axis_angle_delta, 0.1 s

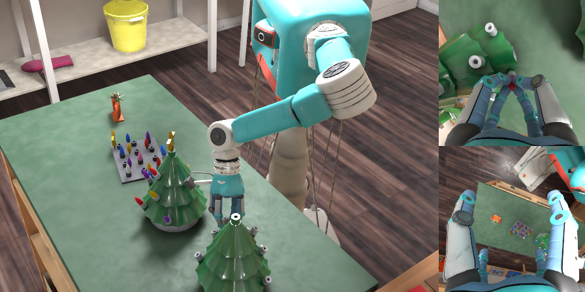R 340 -120 489, 0 0 -100, 1 100 0, 126, tips 0 -73 123, 72 0 123, 0 72 123, -72 0 123. L 352 563 83, 7 46 -88, 75 -61 -26, 7, tips 0 11 122, 10 0 123, 0 -9 123, -10 0 123. Base. Camera 534 1375 970, -15 -77 -62, -98 18 1

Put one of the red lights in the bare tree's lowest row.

right position: 0.0 0.0 0.0; rotation: 0.03 1.00 0.01 0.1
left position: 0.0 0.2 -0.4; gripper: 0.0; thumb: 0.0 -1.0 -0.6; index: -1.6 0.0 -0.9; middle: 0.0 1.6 -1.0; ring: 1.6 0.0 -1.0
base: 0.0 0.0 0.0
